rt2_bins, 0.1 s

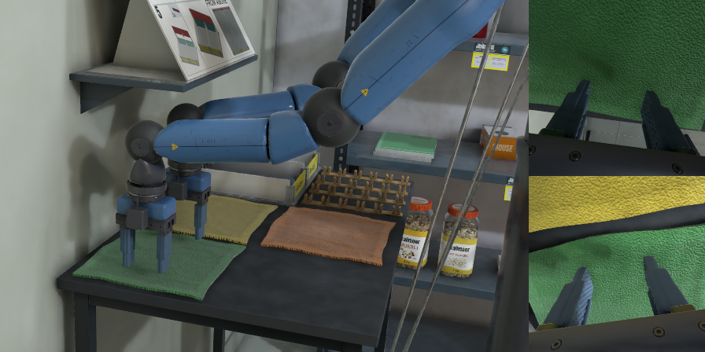R 585 -7 855, 0 0 -100, -97 22 0, 58. L 624 163 856, 0 0 -100, -97 22 0, 58. Base. Camera 364 1333 1395, 5 -95 -30, -100 -6 6

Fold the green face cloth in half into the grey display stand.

0 128 128 124 128 128 128 97 130 128 124 128 128 128 99 128 128 128
